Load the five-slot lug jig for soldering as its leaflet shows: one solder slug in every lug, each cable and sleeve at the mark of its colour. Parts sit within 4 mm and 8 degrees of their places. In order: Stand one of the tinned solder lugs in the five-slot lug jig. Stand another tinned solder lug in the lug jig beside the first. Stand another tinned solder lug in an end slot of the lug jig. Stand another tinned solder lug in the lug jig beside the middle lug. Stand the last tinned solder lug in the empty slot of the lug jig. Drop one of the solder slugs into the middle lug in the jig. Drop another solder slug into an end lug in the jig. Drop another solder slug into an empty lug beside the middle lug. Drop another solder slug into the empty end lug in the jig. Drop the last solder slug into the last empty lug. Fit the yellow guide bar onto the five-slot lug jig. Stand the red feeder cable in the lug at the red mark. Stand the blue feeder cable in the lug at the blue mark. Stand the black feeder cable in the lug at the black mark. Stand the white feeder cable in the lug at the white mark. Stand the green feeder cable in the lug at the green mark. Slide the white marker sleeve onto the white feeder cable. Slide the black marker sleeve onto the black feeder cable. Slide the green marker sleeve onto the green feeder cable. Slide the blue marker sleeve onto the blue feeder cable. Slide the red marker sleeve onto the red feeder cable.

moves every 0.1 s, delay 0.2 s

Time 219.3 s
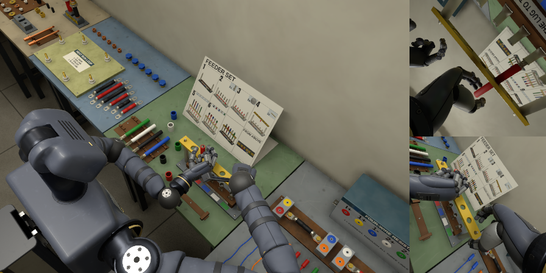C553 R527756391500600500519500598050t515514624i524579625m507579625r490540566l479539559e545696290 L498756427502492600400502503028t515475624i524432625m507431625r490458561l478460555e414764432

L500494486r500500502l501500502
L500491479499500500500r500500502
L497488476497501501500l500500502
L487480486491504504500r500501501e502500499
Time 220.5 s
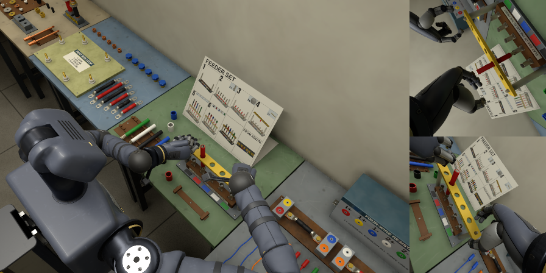C553 R527756391500600500519500598050t515514624i524579625m507579625r490540566l479539559e545696290 L479749437520546587405486529029t515475624i524431625m507431625r490460566l479461560e393760445

L478519538474511512500
L479523537474511512500
L480525536475511511500
L481530536475511511500e476484505
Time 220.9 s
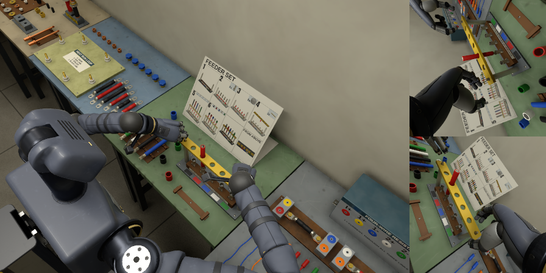C553 R527756391500600500519500598050t515514624i524579625m507579625r490540566l479539559e545696290 L471756451522574564413485547029t515475624i524431625m507431625r490460566l479461560e370747454

L482535535475511511500
L484539531476510510500
L487540527479509509500
L491538519484507508500
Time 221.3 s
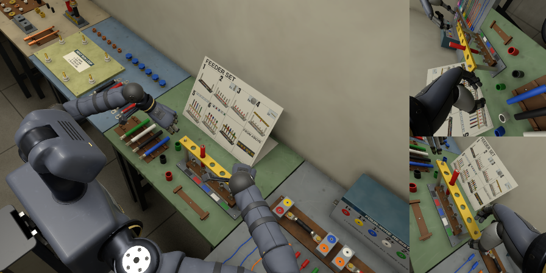C553 R527756391500600500519500598050t515514624i524579625m507579625r490540566l479539559e545696290 L462771465515594530424492565029t515475624i524431625m507431625r490460566l479461560e364743456

L495534511489505506500
L498526505495503503500
L499518501
L499509500
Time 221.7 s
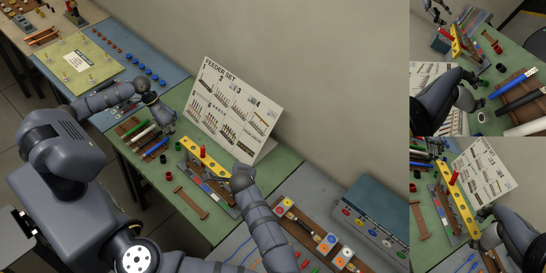C553 R527756391500600500519500598050t515514624i524579625m507579625r490540566l479539559e545696290 L459787472508599507431500573029t515475624i524431625m507431625r490460566l479461560e370746455

L500503499
hold
L500500500
L500501500
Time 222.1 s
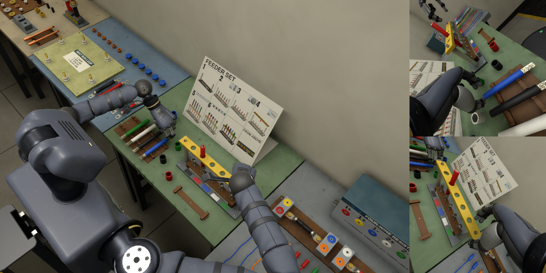C553 R527756391500600500519500598050t515514624i524579625m507579625r490540566l479539559e545696290 L458790472507599507431500573029t515475624i524431625m507431625r490460566l479461560e370747455

L499505500
L499510500500499500500
L499514500
L499516500
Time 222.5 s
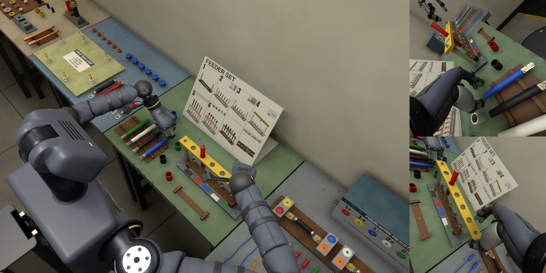C553 R527756391500600500519500598050t515514624i524579625m507579625r490540566l479539559e545696290 L458792472507599507431500573029t515475624i524431625m507431625r490460566l479461560e370748454

L500515500
L500512500
L500509500
L500506499
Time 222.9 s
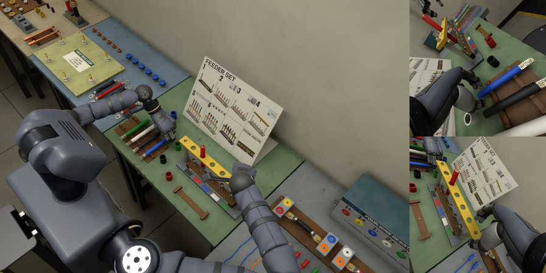C553 R527756391500600500519500598050t515514624i524579625m507579625r490540566l479539559e545696290 L458799472507599507431500572029t515475624i524431625m507431625r490460566l479461560e371749453

L500503499
hold
hold
L500500500t500497500i500504500m500504500
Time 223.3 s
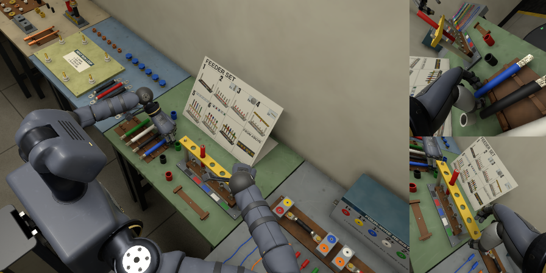C553 R527756391500600500519500598050t515514624i524579625m507579625r490540566l479539559e545696290 L458800472507599507431500572029t515475624i524431625m507431625r490460566l479461560e371750453

Lt500496500i500505500m500505500
Li500505500
Lt500497500i500505500m500505500
Lt500497500i500505500m500505500
Lt500497500i500505500m500505500
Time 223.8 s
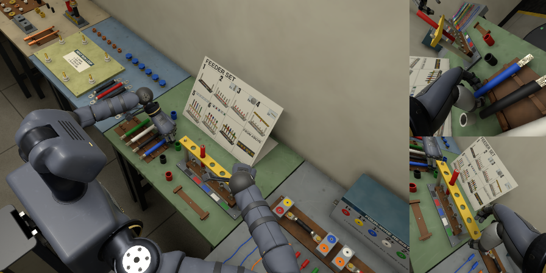C553 R527756391500600500519500598050t515514624i524579625m507579625r490540566l479539559e545696290 L458800472507599507431500572021t515472624i524436625m507436625r490460566l479461560e371750453

Lt500497500i500506500m499500500
Lt500501500i500502499m499501499
Lt501492498i499505498m499505498r500500499l500500499
Lt502482494i498509496m500510496r500500497l500500497
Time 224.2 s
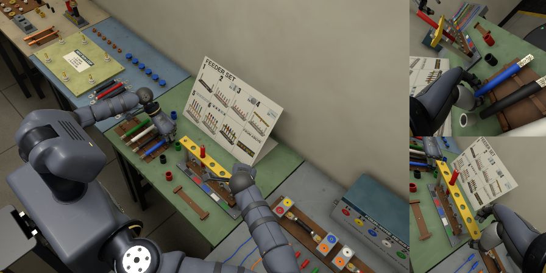C553 R527756391500600500519500598050t515514624i524579625m507579625r490540566l479539559e545696290 L458800472507599507431500572015t515470624i524440626m506439625r490460566l479461560e371750453

R501500499 L499499500t503475491i497513495m500512495l501500497
R505500495 L499491500r500500497
R510500489 L500481499t502477491i498513495r500500497l501499497
R516500482 L503469497
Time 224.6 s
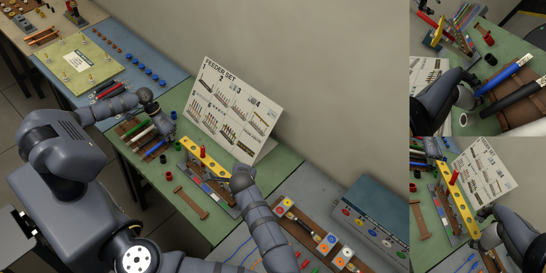C553 R527756391500600500519500598050t515514624i524579625m507579625r490540566l479539559e545697289 L458800472507599507431500572012t515468624i523441625m507441625r490460563l479461557e370750453

R521500478 L507459492r500500497l500500498
R522500477 L514451485r500500497l500500498
R520499479 L520449477500500500500
R516499484 L524450473504499497500
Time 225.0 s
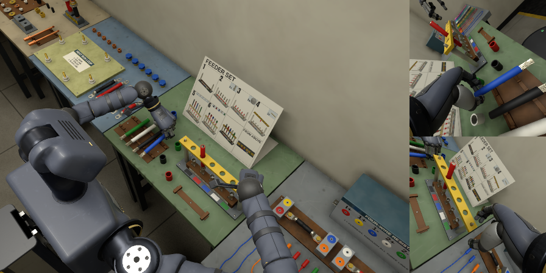C553 R535756383500600500519500598050t515514624i524579625m507579625r490540566l479539559e542697279 L460786470508599508431500572012t516468624i524441625m507441625r490460560l479461554e371746456

R512500489 L525453471508497494500r500499498l500499498
R506500494 L523457470514495491500
L522461469519494489500
L522464469522493486500r499499499l500499499
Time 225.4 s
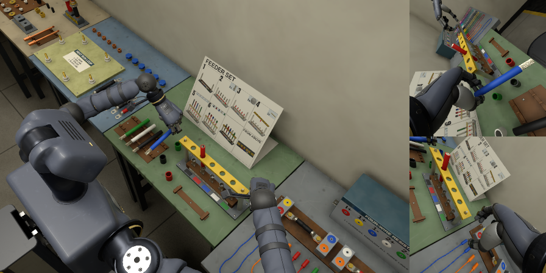C553 R541756377500600500519500598050t515514624i524579625m507579625r490540566l479539559e539698273 L470765458513598517429497570012t516468624i524441625m507441625r490460558l479460552e377743459

L523466470524493485500
L522468470525493485500
L522470471525493484500r500498499l500499500
L522472472525492484500
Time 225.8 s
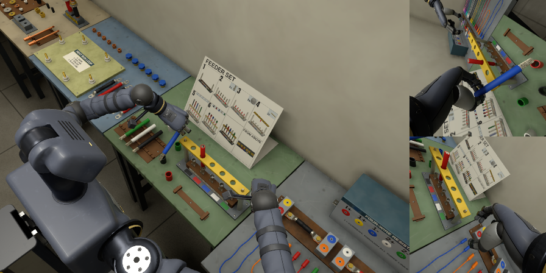C553 R541756377500600500519500598050t515514624i524579625m507579625r490540566l479539559e539698273 L481749447528581551421490560012t516468624i524441625m507441625r490459556l478459551e386744459

L522473473525492484500
L522474474525492485500
L522475474524493486500
L521478476522494487500
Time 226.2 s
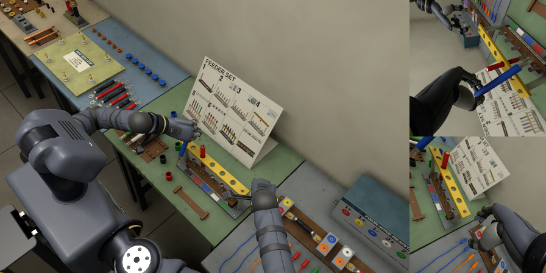C553 R541756377500600500519500598050t515514624i524579625m507579625r490540566l479539559e539698273 L491736436536549579412490547012t516468624i524441625m507441625r490457556l478458551e405747454

L519481478519494488500
L519484479517494489500
L520487479517495490500
L519498480516495490500
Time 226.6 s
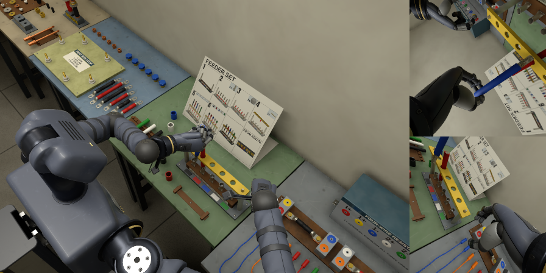C553 R541756377500600500519500598050t515514624i524579625m507579625r490540566l479539559e539698273 L501725425533512594406495534012t516468624i524441625m507441625r490457556l478458551e421747447

L515509483514496491500
L508515490509498495500
L502515497
L499510500
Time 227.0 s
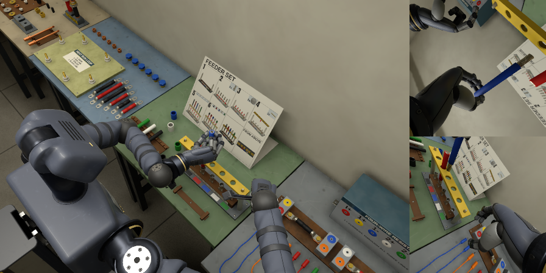C553 R541756376500600500519500598050t515514624i524579625m507579625r490540566l479539559e539698273 L507727418528490596404500528012t516467624i524441625m507441625r490457556l478458551e428749441

hold
hold
hold
L500500500
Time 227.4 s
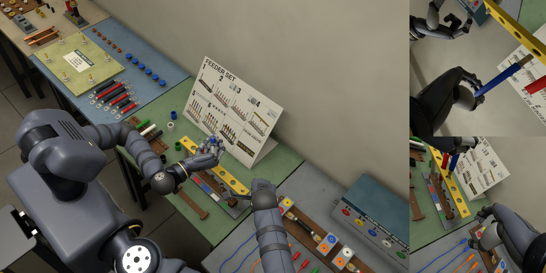C553 R541756377500600500519500598050t515514624i524579625m507579625r490540566l479539559e539698273 L507729418528490595404500528012t516467624i524441625m507441625r490457556l478458551e427750441

L499501500
L499503500
L499505500
L500508500
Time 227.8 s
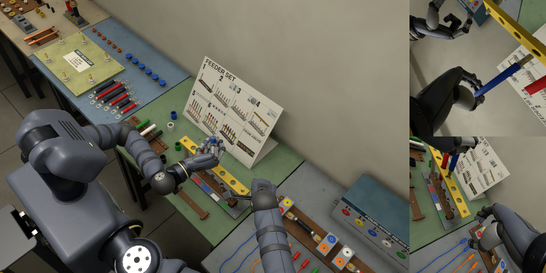C553 R541756377500600500519500598050t515514624i524579625m507579625r490540566l479539559e539698273 L507730417528490595404500528012t516467624i524441625m507441625r490457556l478458551e426750441

L500511500
L500514500
L500514500
L500512500
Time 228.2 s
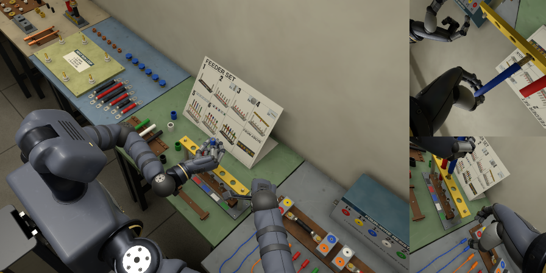C553 R541756377500600500519500598050t515514624i524579625m507579625r490540566l479539559e539698273 L507735418528490595404500528012t516467624i524441625m507441625r490457556l478458551e424752440

L499510500
L499508499
L500506500
L500503500
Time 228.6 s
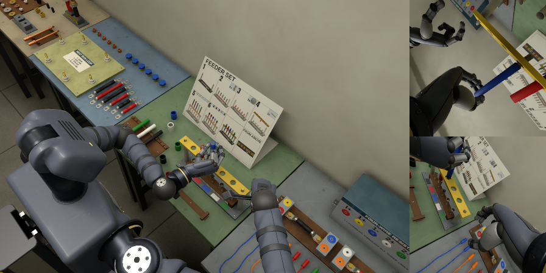C553 R541756377500600500519500598050t515514624i524579625m507579625r490540566l479539559e539698273 L507739418528490595404500528012t516467624i524441625m507441625r490457556l478458551e423754440

L500502500
hold
hold
hold
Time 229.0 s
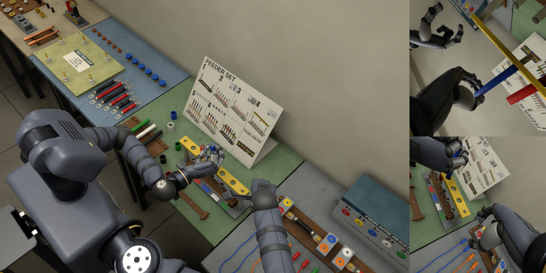C553 R541756377500600500519500598050t515514624i524579625m507579625r490540566l479539559e539698273 L507741418528490595404500528012t516467624i524441625m507441625r490457556l478458551e422754439

L499503500501500499500
L499508500
L499513500501500499500e496501500
L500516500e496502500
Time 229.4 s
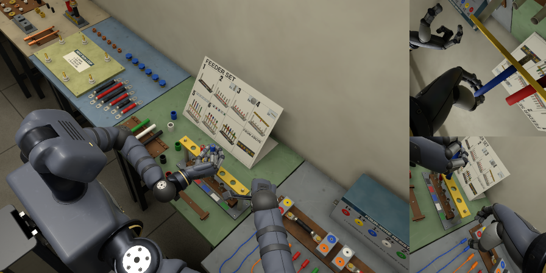C553 R541756377500600500519500598050t515514624i524579625m507579625r490540566l479539559e539698273 L507742417528489595404500528012t516467624i524441625m507441625r490457556l478458551e421755439

L500518501e496504499
L500518500
L500514500
L499511500
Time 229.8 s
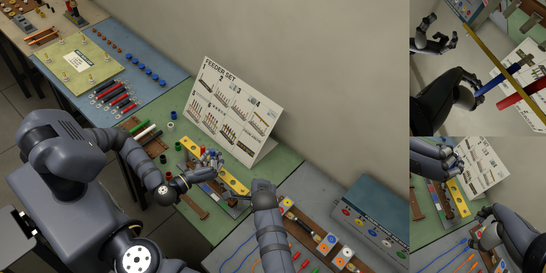C553 R541756377500600500519500598050t515514624i524579625m507579625r490540566l479539559e539698273 L507750418528488595404501528012t516468624i524441625m507441625r490457556l478458551e420756439

L499510500
L500509500
L500508500
L500506500
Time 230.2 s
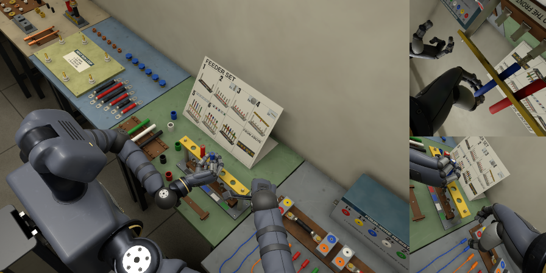C553 R541756377500600500519500598050t515514624i524579625m507579625r490540566l479539559e539698273 L507754418528488595404501528012t516467624i524441625m507441625r490457556l478458551e418758438

L500503500
hold
hold
L500500500t501482494i498509497m499509496
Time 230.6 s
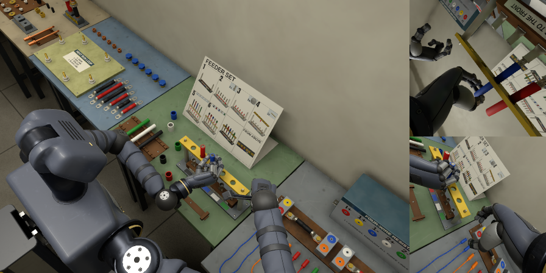C553 R541756377500600500519500598050t515514624i524579625m507579625r490540566l479539559e539698273 L507756418528488595404501528012t516467624i524441625m507441625r490457556l478458551e418758438

Lt500494498i499503499m500503499
Lt500501500i500499500m500499500
Lt500502500i500498500m500498500
Lt500503500i500497500m500497500
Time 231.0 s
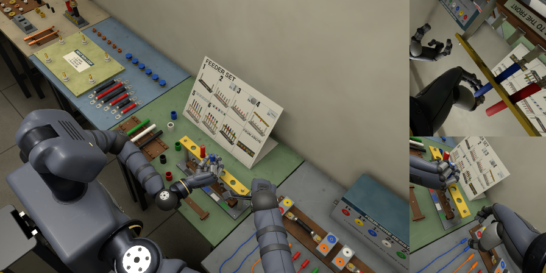C553 R541756377500600500519500598050t515514624i524579625m507579625r490540566l479539559e539698273 L507756418528488595404501528014t516469624i524440625m507440625r490457556l478458551e418758437

Lt500504500i500496500m500496500
Lt500506500i500493500m500493500r500502504l501502503
Lt500503500r500501504l500501503
Li499496500m499496500r500502507l500501504
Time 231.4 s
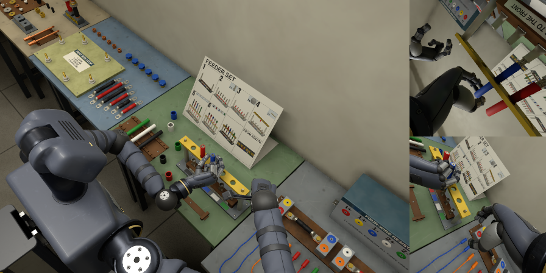C553 R541756377500600500519500598050t515514624i524579625m507579625r490540566l479539559e539698273 L507756418528488595404501528023t516473624i524435625m507435625r490458557l478458551e418758437

Ll500501502
L499499499r500500504l501502504
L497497493r500500502
L495494486r500500502l501501503
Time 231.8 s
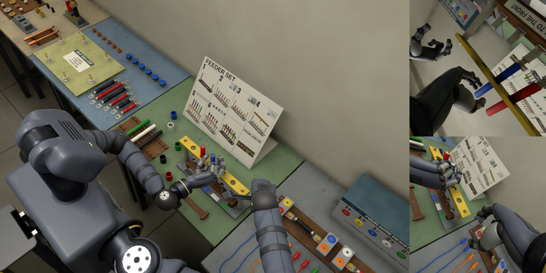C553 R541756377500600500519500598050t515514624i524579625m507579625r490540566l479539559e539698273 L507756417528488595404501528028t516475624i524431625m506431625r490459563l478460556e418758437

L493490479
L489486477r500500501l500500502e509502490
L477481491e497498504
L466479512e481494520
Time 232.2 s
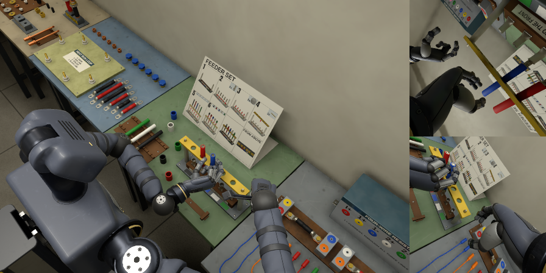C553 R541756376500600500519500598050t515514624i524579625m507579625r490540566l479539559e539698273 L503751409528488595404501528029t516475624i524431625m506431625r490459565l479461559e421760434

L460485533498499502500e465491532
L460493545494498504500e456487535
L467498545487496509500e461487528
L474500538480493514500e474489518
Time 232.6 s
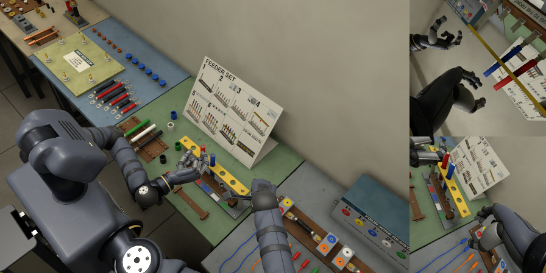C553 R541756377500600500519500598050t515514624i524579625m507579625r490540566l479539559e539698273 L488746421528493596404499528029t516475624i524431625m506431625r490459566l478461560e407756445

L480502532477492517500
L483503529476492517500
L485504527476492517500
L485506526476492517500
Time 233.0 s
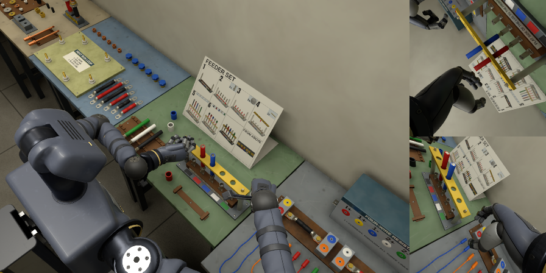C553 R541756376500600500519500598050t515514624i524579625m507579625r490540566l479539559e539698273 L477748437513534593404482519029t516475624i524431625m506431625r490459566l478461560e398752452

L486507526475493517500
L486508527475494517500
L485510529475496517500
L484514531474498516500e481485513
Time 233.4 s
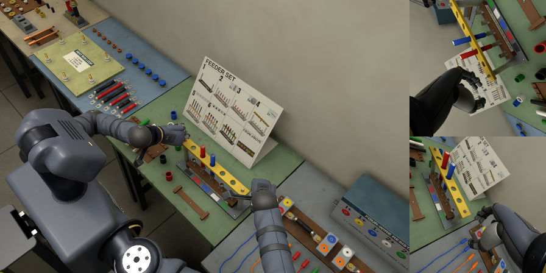C553 R541756377500600500519500598050t515514624i524579625m507579625r490540566l479539559e539698273 L471752447494562578407467519029t516475624i524431625m506431625r490459566l478461560e395749455

L481519535473501514500e470481515
L479522539472505510500
L475529541474511504500
L474535542477516498500
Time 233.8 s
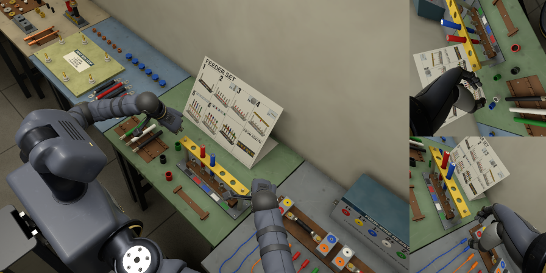C553 R541756377500600500519500598050t515514624i524579625m507579625r490540566l479539559e539698273 L462761461479585549416459535029t516475624i524431625m506431625r490459566l478461560e384742460

L475539539481518495500
L479540533484517494500
L485538524488513495500
L491534515492509496500
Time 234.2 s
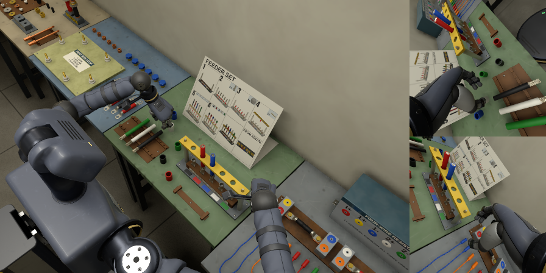C553 R541756377500600500519500598050t515514624i524579625m507579625r490540566l479539559e539698273 L452777476493597525427478564029t516475624i524431625m506431625r490459566l478461560e368742458

L496527506496505498500
L499519501499502500500
L500510500
hold
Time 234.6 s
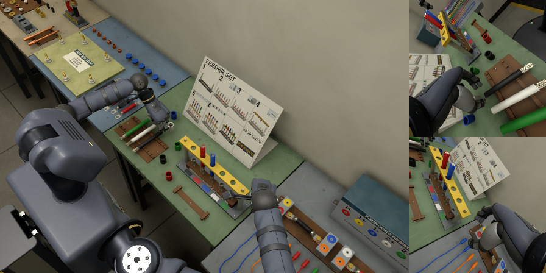C553 R541756377500600500519500598050t515514624i524579625m507579625r490540566l479539559e539698273 L450789480498599517432486572029t516475624i524431625m506431625r490459566l478461560e368745456

L500500500500500500500
hold
L500501499
L500505499
L500510499
L499514500
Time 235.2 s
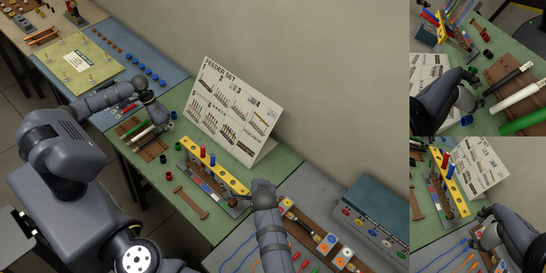C553 R541756377500600500519500598050t515514624i524579625m507579625r490540566l479539559e539698273 L450791480498598517432486572029t516475624i524431625m506431625r490459566l478461560e368746455

L499516500
L499515500
L500512500
L500509500500499500500
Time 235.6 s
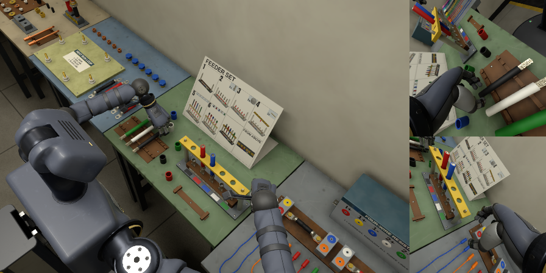C553 R541756377500600500519500598050t515514624i524579625m507579625r490540566l479539559e539698273 L450797480498599517432486572029t516475624i524431625m506431625r490459566l478461560e369747454

L500507500
hold
hold
hold
